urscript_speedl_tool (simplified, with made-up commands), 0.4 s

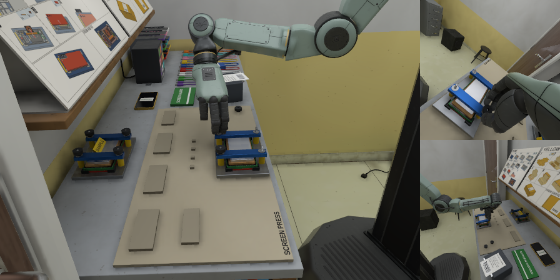R 8 423 811, 2 100 -2, 9 -2 -100, 17, tips 20 37 148, 31 74 150, 8 72 150, -14 52 68. Base. Camera 504, -2 50 87, 100 3 0

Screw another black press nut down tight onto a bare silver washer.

speedl(in_tool([0.002, -0.001, 0.004, 0.01, -0.04, 0.55]), a=5)
rq_move(252)
set_thumb([0.001, 0.004, -0.001])
set_index([0.000, -0.005, -0.003])
set_middle([0.000, -0.003, -0.002])
set_ring([0.000, 0.000, 0.000])
set_base([0.000, 0.000, 0.000])
